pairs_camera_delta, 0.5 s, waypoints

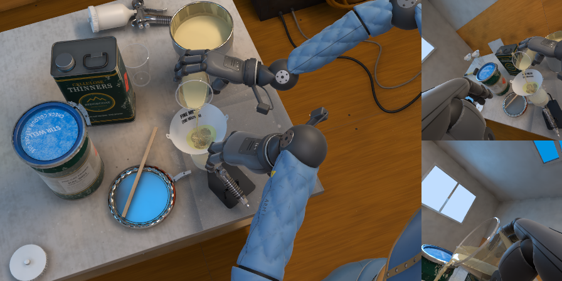R -52 -133 1327, -76 31 58, -64 -55 -54, 50, tips 16 11 123, 26 77 124, 6 76 125, -15 79 121. L 69 46 1076, 7 46 89, 89 38 -26, 96, tips 17 13 122, 29 -106 123, 6 -107 125, -18 -107 121. Camera 1482, -6 -45 -89

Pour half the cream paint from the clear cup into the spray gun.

R: position x=+0 y=-2 z=+6 rotation rx=-12.8 ry=+1.3 rz=+0.2 grip=-15 thumb thumb_x=+1 thumb_y=+19 thumb_z=-2 index index_x=-1 index_y=-11 index_z=-2 middle middle_x=+0 middle_y=-10 middle_z=-2 ring ring_x=+0 ring_y=-2 ring_z=+0 | L: position x=+0 y=+0 z=+0 rotation rx=+0.0 ry=+0.0 rz=+0.0
